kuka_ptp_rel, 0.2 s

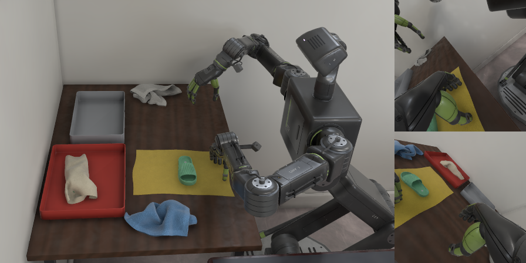R joints 94 77 -66 136 -97 83 -133, 375 -256 955, 1 -1 -100, 98 21 1, 70, tips 15 5 124, 21 90 126, 4 89 125, -13 90 121, -28 92 108. L joints 90 37 -96 122 95 -47 -13, 326 -1 816, -1 -2 -100, 8 100 -2, 71, tips 15 -4 124, 21 -90 126, 4 -90 125, -13 -90 121, -28 -92 108. Torso joints 281. Base. Camera 640 1392 1935, -12 -82 -56, -99 11 6

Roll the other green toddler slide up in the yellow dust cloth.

R: GRIP(69.8)
L: PTP_REL {A1 -0.26, A2 0.05, A3 -0.16, A4 -0.07, A5 -0.25, A6 0.15, A7 -0.14}
L: GRIP(71.8)
